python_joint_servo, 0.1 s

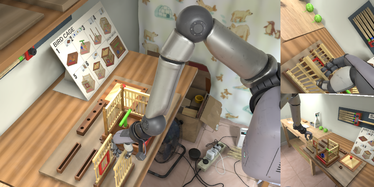R joints 131 0 23 119 55 37 -36, 470 -50 161, 0 0 -100, 98 -20 0, 16, tips 13 25 104, 20 54 105, 5 53 105, -8 33 55. Torso joints 824. Base. Camera 278 583 1019, 15 -73 -67, -98 -21 0
arm.servo_j([2.292, -0.008, 0.397, 2.081, 0.953, 0.648, -0.636])
arm.gripper.move(0.016)
arm.move_thumb(0.013, 0.025, 0.104)
arm.move_index(0.020, 0.054, 0.105)
arm.move_middle(0.005, 0.053, 0.105)
arm.move_ring(-0.008, 0.033, 0.055)
torso.move(0.824)
base.move(0.000, 0.000, 0.000)

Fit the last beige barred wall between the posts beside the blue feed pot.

arm.servo_j([2.290, -0.012, 0.399, 2.077, 0.958, 0.648, -0.637])
arm.gripper.move(0.008)
arm.move_thumb(0.013, 0.029, 0.104)
arm.move_index(0.020, 0.048, 0.105)
arm.move_middle(0.005, 0.048, 0.105)
